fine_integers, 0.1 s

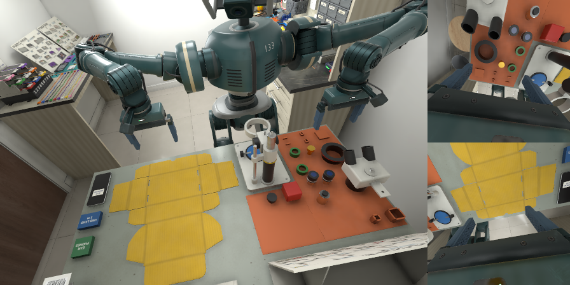R 320 -358 246, 0 0 -100, 0 -100 0, 110. L 349 207 198, 0 -1 -100, 0 -100 1, 110. Base. Camera 775 -187 667, -69 0 -73, 15 98 -14
31985,-35793,24607,-31405,-8,-10,11000,34880,20702,19757,31307,38,34,10958,0,0,0

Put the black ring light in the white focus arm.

31986,-35810,24591,-31413,-7,-2,11000,34854,23106,14257,31367,26,31,10958,5,1,0
